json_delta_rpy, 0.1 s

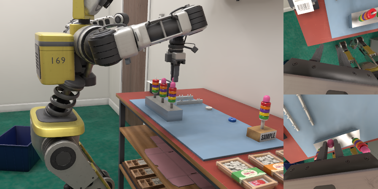R 451 22 158, 1 -1 -100, -17 -98 1, 21. L 331 277 205, 16 -9 -98, -49 -87 0, 44. Base. Camera -208 -993 386, 43 87 -25, 90 -43 4

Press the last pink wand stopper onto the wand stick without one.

{"right": {"position": {"x": -11.5, "y": 17.9, "z": 7.6}, "rotation": {"roll": -0.1, "pitch": -0.1, "yaw": 2.7}, "grip": 0.00}}
